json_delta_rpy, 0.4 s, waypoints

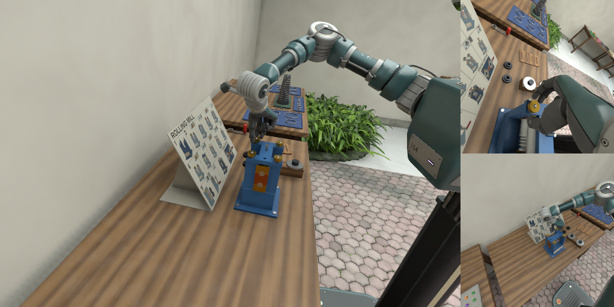R 513 -187 985, 0 0 -100, -42 -91 0, 35, tips 14 22 124, 24 72 125, 6 71 125, -10 40 66, -21 39 60. Base. Camera 533 618 1362, 7 -87 -49, -99 -12 8

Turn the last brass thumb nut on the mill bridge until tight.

{"arm": {"position": {"x": -2.0, "y": -0.2, "z": -2.0}, "rotation": {"roll": -0.6, "pitch": -0.1, "yaw": 52.5}, "thumb": {"thumb_x": 0.1, "thumb_y": -0.1, "thumb_z": 0.0}, "index": {"index_x": 0.0, "index_y": -0.8, "index_z": 0.0}, "middle": {"middle_x": 0.0, "middle_y": -0.2, "middle_z": -0.1}, "ring": {"ring_x": 0.0, "ring_y": 0.1, "ring_z": 0.1}, "little": {"little_x": 0.2, "little_y": 0.0, "little_z": 0.0}}, "base": {"forward": -0.1, "left": -0.1, "turn_left": 0.0}}
